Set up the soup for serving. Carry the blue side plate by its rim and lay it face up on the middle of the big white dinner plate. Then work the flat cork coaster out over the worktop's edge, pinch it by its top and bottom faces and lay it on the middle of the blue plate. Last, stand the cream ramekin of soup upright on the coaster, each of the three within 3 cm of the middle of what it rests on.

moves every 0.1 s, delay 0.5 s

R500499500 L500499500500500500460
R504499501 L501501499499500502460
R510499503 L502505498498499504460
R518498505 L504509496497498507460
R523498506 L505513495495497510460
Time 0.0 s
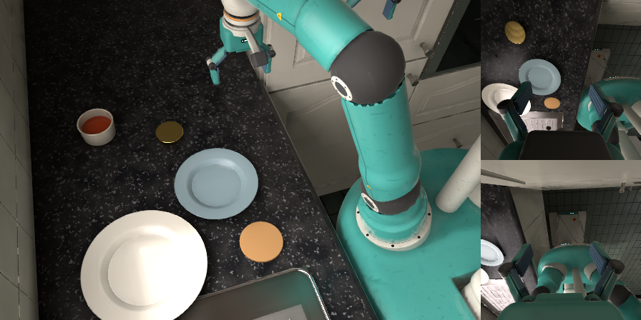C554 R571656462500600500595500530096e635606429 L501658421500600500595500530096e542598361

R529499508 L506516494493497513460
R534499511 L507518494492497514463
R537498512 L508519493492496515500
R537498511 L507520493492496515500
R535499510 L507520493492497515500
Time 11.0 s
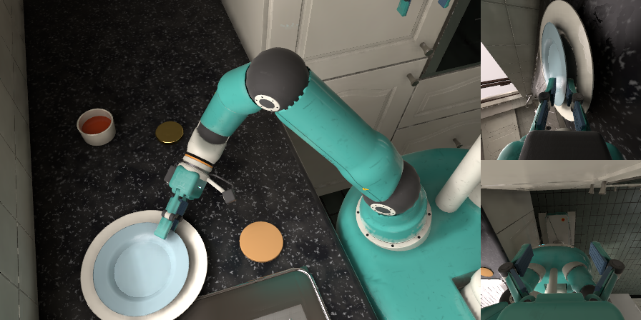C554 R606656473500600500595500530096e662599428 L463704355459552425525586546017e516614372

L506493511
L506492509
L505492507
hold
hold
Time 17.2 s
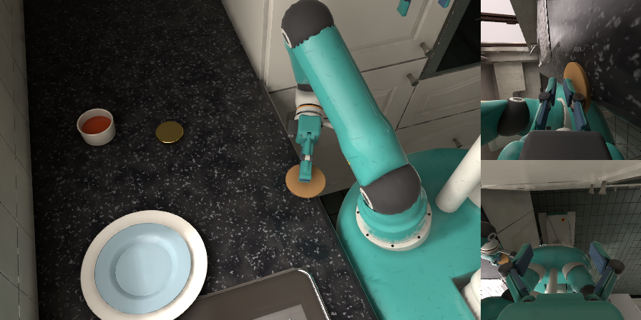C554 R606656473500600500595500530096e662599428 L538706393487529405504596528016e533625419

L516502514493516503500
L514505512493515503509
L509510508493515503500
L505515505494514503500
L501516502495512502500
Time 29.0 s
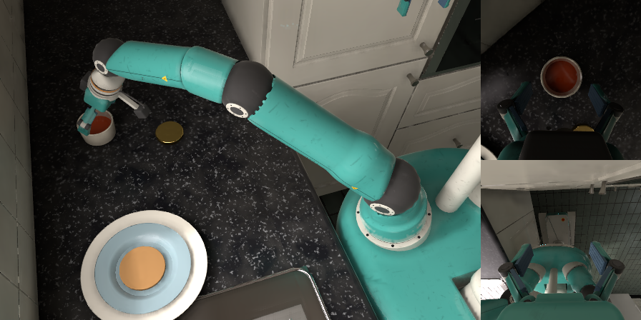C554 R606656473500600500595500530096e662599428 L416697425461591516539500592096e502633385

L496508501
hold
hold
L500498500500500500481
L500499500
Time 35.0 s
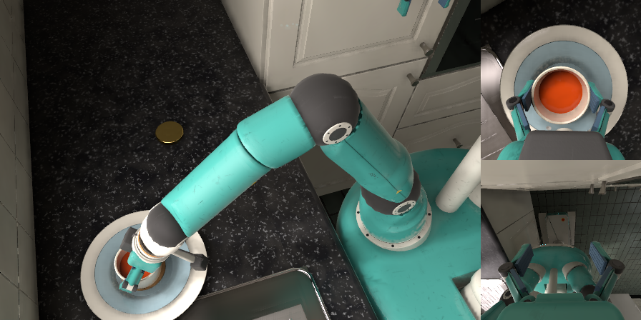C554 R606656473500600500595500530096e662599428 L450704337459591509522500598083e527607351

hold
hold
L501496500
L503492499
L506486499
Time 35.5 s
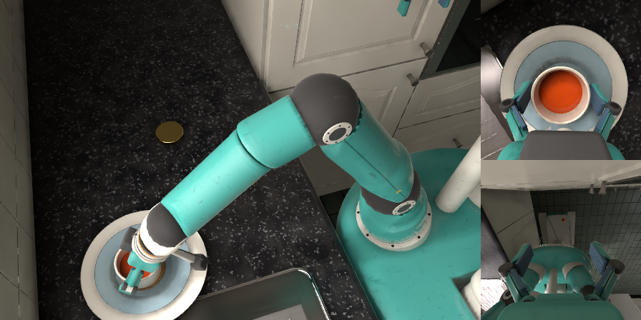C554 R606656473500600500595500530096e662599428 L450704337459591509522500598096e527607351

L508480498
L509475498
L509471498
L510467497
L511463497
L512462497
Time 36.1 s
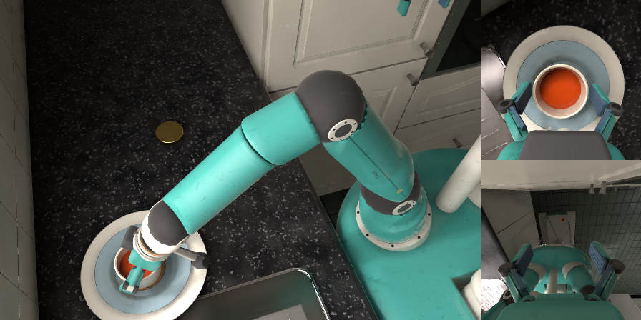C554 R606656473500600500595500530096e662599428 L452700337459591509522500598096e531604352

L511462497
L509467497
L507475498
L504484499
L502493500
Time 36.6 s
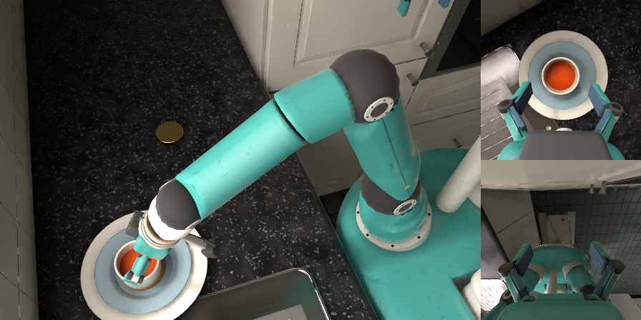C554 R606656473500600500595500530096e662599428 L457682336459591509522500598096e543598356

hold
hold
hold
hold
hold
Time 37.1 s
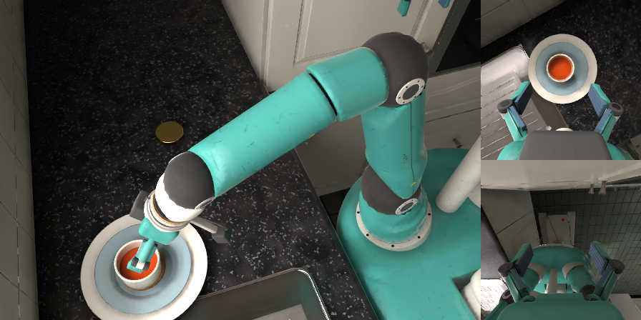C554 R606656473500600500595500530096e662599428 L461669335459591509522500598096e548596358

hold
hold
hold
hold
hold
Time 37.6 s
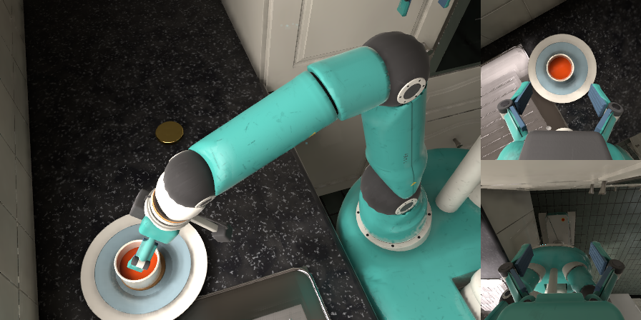C554 R606656473500600500595500530096e662599428 L461669335459591509522500598096e548596358

hold
hold
hold
hold
hold
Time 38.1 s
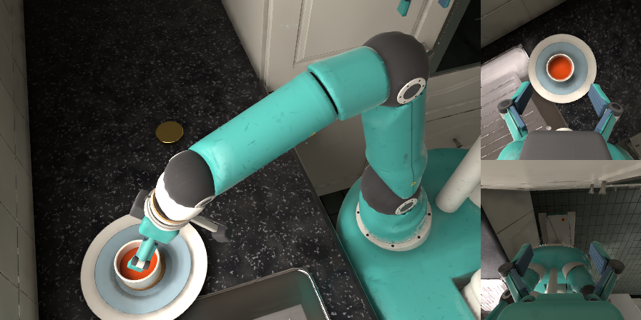C554 R606656473500600500595500530096e662599428 L461669335459591509522500598096e548596358

done
